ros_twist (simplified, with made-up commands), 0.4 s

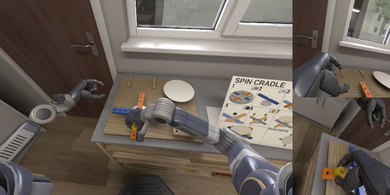R 363 56 79, -2 2 -100, 50 87 1, 22, tips 15 29 123, 24 66 125, 7 66 125, -10 43 56, -22 42 51. L 501 218 199, 36 -77 -53, -92 -19 -36, 27, tips 15 -18 124, 15 -76 126, 6 -44 74, -10 -40 66, -22 -40 59. Base. Head 0 50. Camera 110 1 605, 65 0 -76, 0 -100 0

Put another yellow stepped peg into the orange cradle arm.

right_twist: {linear: {x: -0.001, y: 0.000, z: -0.043}, angular: {x: 0.00, y: 0.00, z: 0.00}}
right_gripper: {position: 0.007}
right_thumb: {thumb_x: 0.000, thumb_y: 0.000, thumb_z: 0.000}
right_index: {index_x: 0.000, index_y: 0.000, index_z: 0.000}
right_middle: {middle_x: 0.000, middle_y: 0.000, middle_z: 0.000}
right_ring: {ring_x: 0.000, ring_y: 0.000, ring_z: 0.000}
right_little: {little_x: 0.000, little_y: 0.000, little_z: 0.000}
left_twist: {linear: {x: 0.000, y: 0.000, z: 0.000}, angular: {x: 0.00, y: 0.00, z: 0.00}}
left_gripper: {position: 0.027}
left_thumb: {thumb_x: 0.000, thumb_y: 0.000, thumb_z: 0.000}
left_index: {index_x: 0.000, index_y: 0.000, index_z: 0.000}
left_middle: {middle_x: 0.000, middle_y: 0.000, middle_z: 0.000}
left_ring: {ring_x: 0.000, ring_y: 0.000, ring_z: 0.000}
left_little: {little_x: 0.000, little_y: 0.000, little_z: 0.000}
cmd_vel: {linear: {x: 0.000, y: 0.000}, angular: {z: 0.000}}
head: {pan: 0.00, tilt: 0.00}
